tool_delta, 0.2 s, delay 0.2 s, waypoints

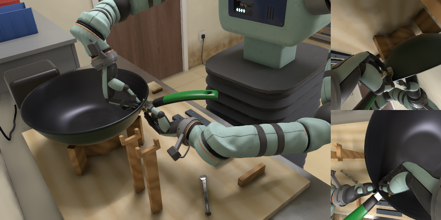R -99 380 600, 83 46 -31, -51 86 -9, 0, tips 12 34 104, 18 40 105, 3 40 104. L -78 393 596, -71 -53 46, 21 -79 -57, 7, tips 14 -26 90, 15 -54 91, 5 -37 62. Base. Camera 1397, -4 56 83, 100 7 0

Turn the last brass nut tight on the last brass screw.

R499500502500500500501t502505498i499498499m500500500 L500501501494506468499t500501500i500500500m500500500 B500500500
